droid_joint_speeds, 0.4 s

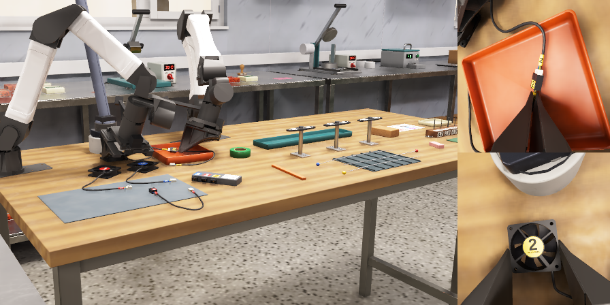R joints 58 23 110 65 71 60, 116 -37 18, -43 -7 -90, 6 99 -11, 61. L joints 22 -26 157 33 67 71, 183 137 17, 9 -46 -88, -70 60 -39, 4. Camera 1400 -715 369, -74 63 -24, 64 76 1

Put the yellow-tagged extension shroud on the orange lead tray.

[-0.02, -0.07, -0.10, 0.17, 0.01, -0.02, 0.00, -0.06, -0.12, -0.13, 0.28, -0.02, -0.06, 0.50]
